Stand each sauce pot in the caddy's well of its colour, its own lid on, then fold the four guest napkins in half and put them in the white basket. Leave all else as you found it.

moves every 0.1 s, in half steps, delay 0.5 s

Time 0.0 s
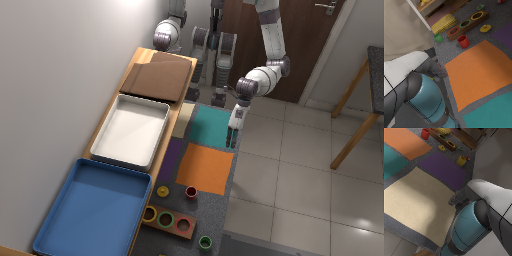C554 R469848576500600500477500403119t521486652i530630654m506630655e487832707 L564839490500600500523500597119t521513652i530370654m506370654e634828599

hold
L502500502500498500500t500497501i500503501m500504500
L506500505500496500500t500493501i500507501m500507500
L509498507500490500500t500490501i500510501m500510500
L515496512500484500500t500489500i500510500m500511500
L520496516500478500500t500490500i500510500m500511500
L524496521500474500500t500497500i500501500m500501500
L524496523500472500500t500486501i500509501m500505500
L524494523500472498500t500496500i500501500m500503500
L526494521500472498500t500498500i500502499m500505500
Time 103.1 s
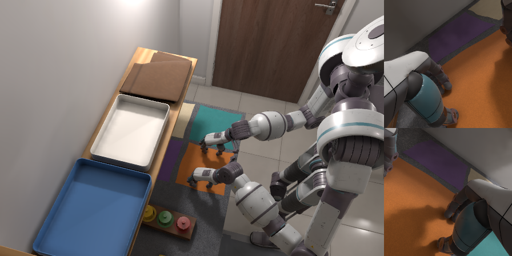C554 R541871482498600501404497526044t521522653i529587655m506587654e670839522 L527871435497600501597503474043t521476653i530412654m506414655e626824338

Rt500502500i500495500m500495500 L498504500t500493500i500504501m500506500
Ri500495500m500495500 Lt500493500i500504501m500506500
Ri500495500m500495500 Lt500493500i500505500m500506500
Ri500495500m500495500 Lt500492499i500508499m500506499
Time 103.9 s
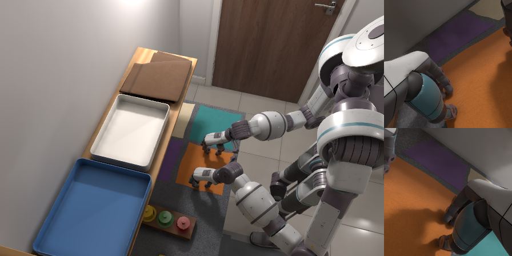C554 R540871482497600501404497526029t521526653i529575655m506575654e670839522 L528871435497600501597503474023t521467654i530422655m506427655e626824338

Ri500494499m500495500 Lt500494500i500506500
Rt500505500m500498500 Lt500494500i500505500
Rt501514499i500494498m500498499 Lt501493499i500505499
Rt502524495i500489496m500495497 Lt501493499i500504499
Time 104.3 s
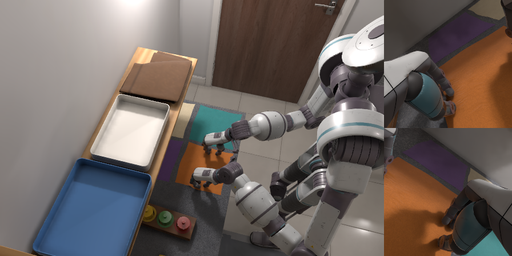C554 R540871482497600501404497526023t521526653i529569655m506568655e670839522 L527871435497600501597503474008t521460653i530430655m506434654e626824338

Rt503533490i499483492m501491495 Lt500493499
Rt503528490i499484492m501490495
Rm500493497 Lt500493499
Rt503521493 Lt501495499i500504499m500501500
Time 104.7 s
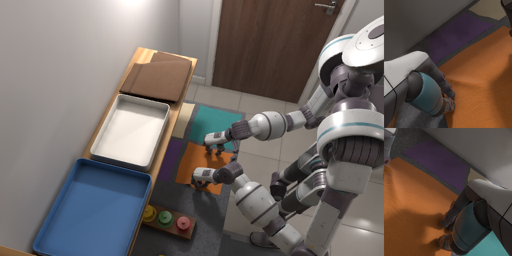C554 R540871482497600501404497526016t521526654i529561654m506563655e670839522 L527871435497600501597503474000t521455654i530436655m506439654e626824338

Rt501497503i501504502m499506504 L498504500t502485495i499510496m501504498
Rt501500503i501508502m500510504 Lt503475490i499517493m501508496
Rt501502502 Lt504467485i498521490m501510495
Rt501505501i500501501m500502501
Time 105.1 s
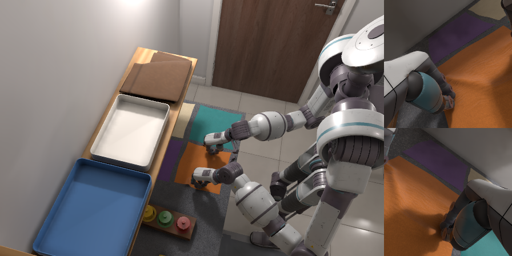C554 R540871482497600501404497526000t521544650i530556652m507555650e671839522 L527871435497600501597503474000t521452654i530437655m506439654e626824338

Rt501506500i500498500m500498500
Rt501506500
Rt500507499
Rt500508499
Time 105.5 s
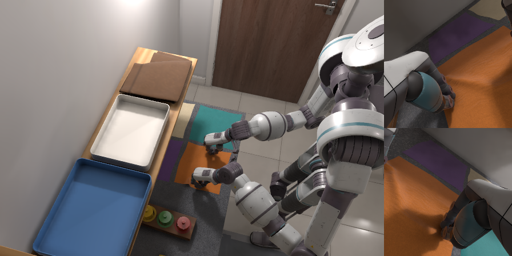C554 R540871482497600501404497526000t521544652i530560654m506559653e671839522 L527871435497600501597503474000t520451654i530440654m506441654e626824338

Rt500508499
Rt502512496i499492497m500497499
Rt503523491i499484494m501493497
Rt505533485i498477490m501490495
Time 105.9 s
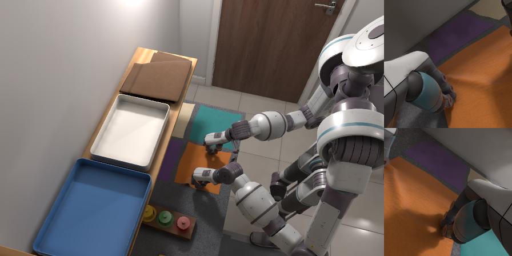C554 R540871482497600501404497526000t521546654i530562655m506561654e671839522 L527871435497600501597503474000t520448653i532439654m505442653e627824338

hold
hold
Rt505531486
hold
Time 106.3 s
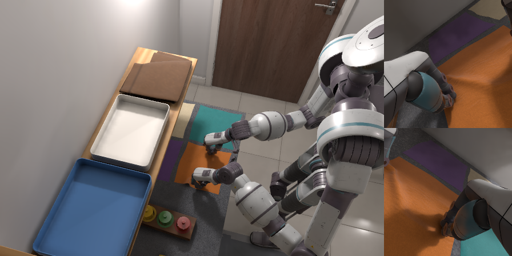C554 R540871482497600501404497526000t521549654i530563655m506561654e671839522 L527871435497600501597503474000t520448653i532439654m505442653e627824338

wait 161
Rt505526489i498486494m501496497 Lt504475489i497516493m501503497
Rt503505496i499502499m500511500 Lt502497497i498498499m500491500
Rt502483500i500521501m499524502 Lt501522501i499474502m498469503
Rt502481500i501527500m499527503 Lt502526501i501469500m499468503
Rt501477501i500523500m500516500 Lt502524501i500468499m501479500
Rt500479501i499515500m501512500 Lt500524500m502487499
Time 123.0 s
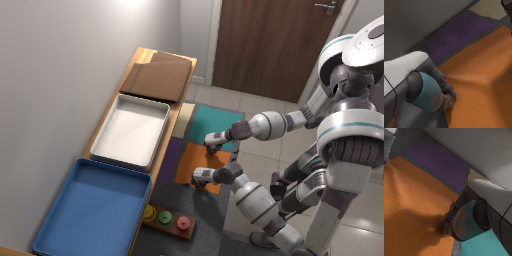C554 R540871482497600501404497526000t520551653i531560654m506558653e671839522 L527871435497600501597503474000t520448653i532439654m505442653e627824338

Rt499482500i498505499m501508499 Lt499521499i499494499
Rt499485500i499502500m500505500 Lt499517499i499500501m500495500
Lt499511499
Lt500506500
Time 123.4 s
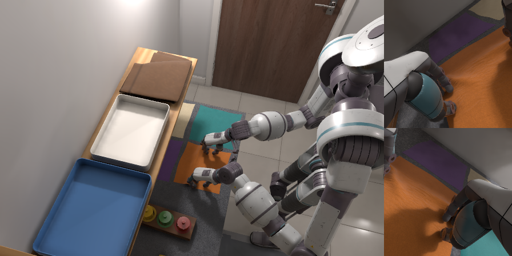C554 R540871482497600501404497526023t522539652i531582655m505582655e671839522 L527871435497600501597503474032t522466653i531413656m504412656e626824338

Rt500497501 Lt500503501i500501500
Rt500499501 Lt500500501
Rt500500501 Lt500498501
Rt500501501 Lt500497501
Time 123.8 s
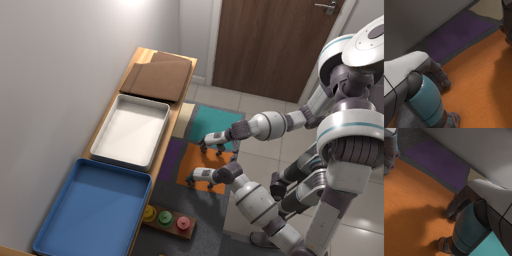C554 R540871482497600501404497526050t521521652i530591654m506591654e671839522 L527871435497600501597503474062t521486652i530403655m506404655e626824338

Rt500502501 Lt500496501
Rt501503501 Lt500495501
Lt500494500
Rt501504500 Lt500493500
Rt501504500 Lt501493500
Rt501505500 Lt501493500
Rt501506499 Lt501493499
hold
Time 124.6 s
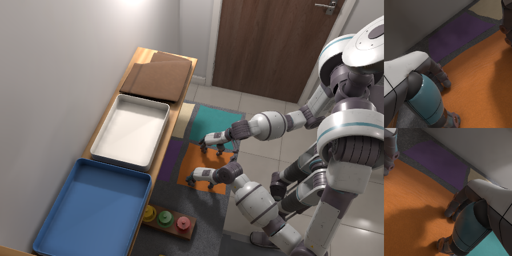C554 R540871482497600501404497526050t521521654i530591655m506591654e670839522 L527871435498600501597503474061t521485654i530404655m506404655e626824338

Rt501506499
hold
hold
Lt500499500
Rt500503500
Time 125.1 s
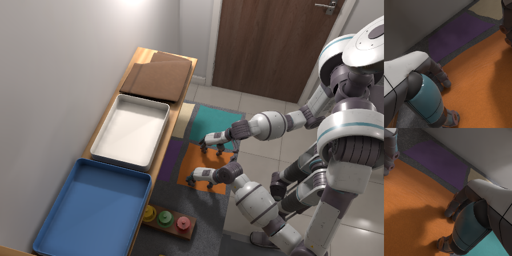C554 R541871482498600501404497526049t521522654i530591655m506591654e670839522 L527871435498600501597502474057t521481654i530404655m506404655e626824338

hold
Lt499500500
R498502500t500499500i500503500m500503500 L500502500t499504500i500497500m500497500
R498500500t499494499i500507500m500507500 L500500500t499508500i500494500m500494500
R498496500t499489499i500510500m500510500 L500494500t500514500i500491500m500491500
R500488500t500485499i500511500m500511500 L500486500t500517500i500489500m500490500
R500482500t500487500i500511500m500511500 L500480500i500489500m500489500
R502478500t500488501i500511500m500511500 L500480500t500506500m500493500
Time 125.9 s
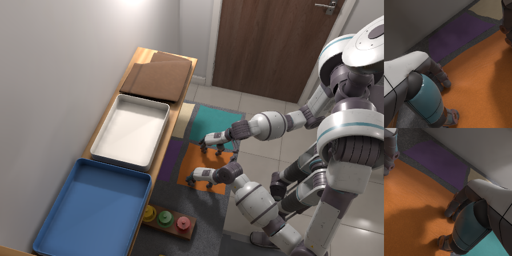C554 R540871482497600501404497526045t522526653i530591655m506591654e670839522 L527871435497600501597503474054t522478653i530404655m506404655e626824338

R502480500 L500480500
R500482500 L500480500
R498484500 L500484498
R500490498 L500490500
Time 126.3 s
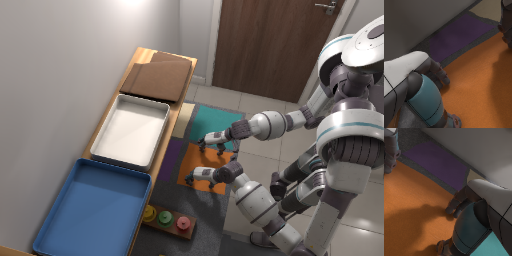C554 R540869482497600501404497526069t521513652i530603655m505603654e670839521 L527869435497600501597503474080t521493653i530393655m506393655e626824338

R502496498 L500496500
Re499498508
hold
hold
